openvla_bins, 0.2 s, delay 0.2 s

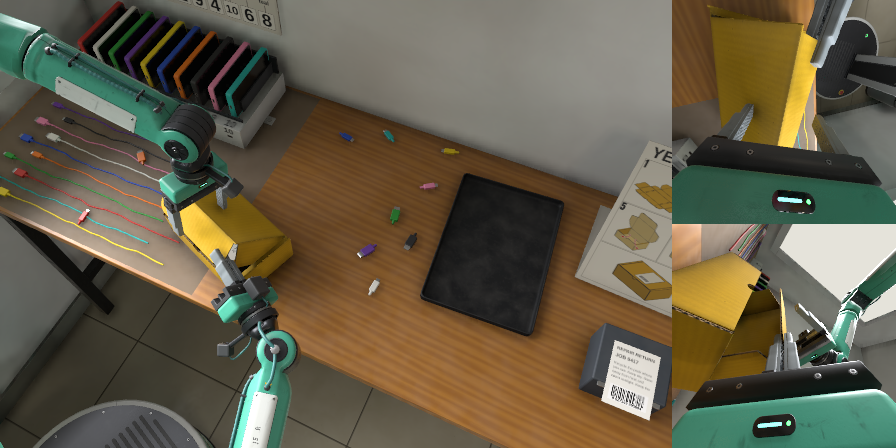R -213 59 1033, -55 -78 29, -54 7 -84, 2. L -253 -17 1059, -9 61 79, -71 51 -48, 88. Base. Camera 1044, -4 -51 -86

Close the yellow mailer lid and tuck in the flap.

125 127 120 95 100 146 55 128 128 128 126 127 129 205 128 128 128
